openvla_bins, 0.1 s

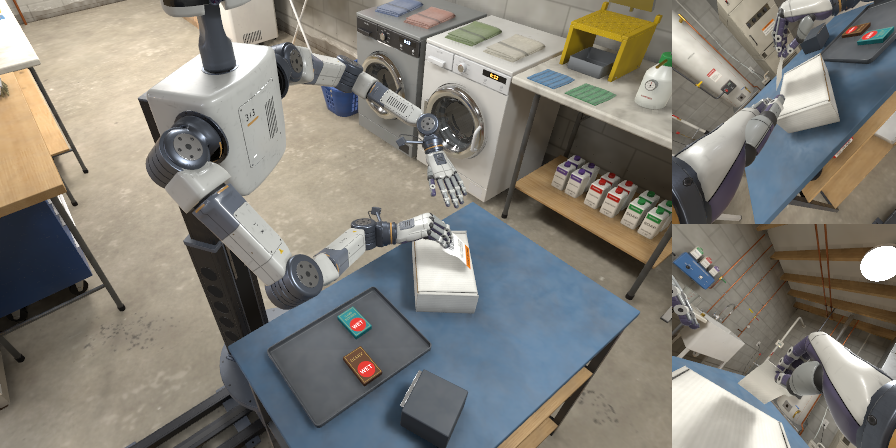R 296 37 1223, 85 44 29, 52 -63 -58, 0, tips 15 42 124, 21 54 125, 3 51 125, -12 46 121, -28 49 109. L 320 -90 1446, 7 84 54, -29 -50 81, 30, tips 56 -104 74, 27 -143 97, 4 -154 102, -18 -145 98, -40 -123 85. Base. Camera 1860, -5 -73 -68

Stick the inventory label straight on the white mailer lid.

129 127 129 128 128 128 0 128 128 128 128 128 128 128 128 128 128 128 128 128 128 128 128 128 128 128 128 128 79 128 128 128 128 128 128 128 128 128 128 128 128 128 128 128 128 128 128
